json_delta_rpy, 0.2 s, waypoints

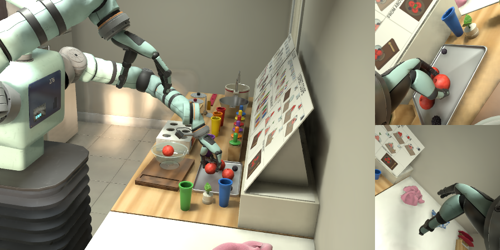R 480 -290 463, 0 0 -100, 100 0 0, 81, tips 13 -10 103, 18 89 104, 3 90 105. L 573 215 37, 0 0 -100, -94 33 0, 22, tips 13 -15 104, 12 -62 105, 5 -37 58. Base. Camera 717 -1072 697, -17 92 -36, 98 19 3

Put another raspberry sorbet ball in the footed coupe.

{"right": {"position": {"x": -0.4, "y": 0.0, "z": 0.2}}, "left": {"position": {"x": -11.8, "y": -0.8, "z": 36.4}, "rotation": {"roll": 0.0, "pitch": 0.1, "yaw": -1.5}, "grip": 0.09, "thumb": {"thumb_x": 0.1, "thumb_y": -10.9, "thumb_z": -2.1}, "index": {"index_x": 1.3, "index_y": 11.3, "index_z": -1.9}, "middle": {"middle_x": 0.0, "middle_y": 0.0, "middle_z": -3.0}}, "base": {"forward": 0.0, "left": -0.1, "turn_left": 0.0}}
